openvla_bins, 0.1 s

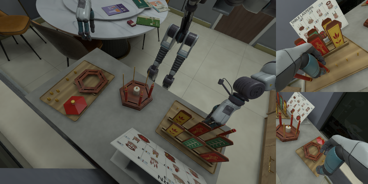R -278 -339 715, -9 52 85, -18 83 -53, 56, tips 21 20 153, 33 96 154, 9 96 154. L 384 162 687, -10 52 85, 57 -67 48, 7, tips 21 -42 154, 34 -72 155, 10 -67 155. Base. Camera 704, 9 -53 -85

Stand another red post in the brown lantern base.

128 128 128 128 128 128 119 128 128 128 128 128 128 128 128 128 128 128 128 128 128 128 0 128 128 128 128 127 129 128 127 128 128 128 128
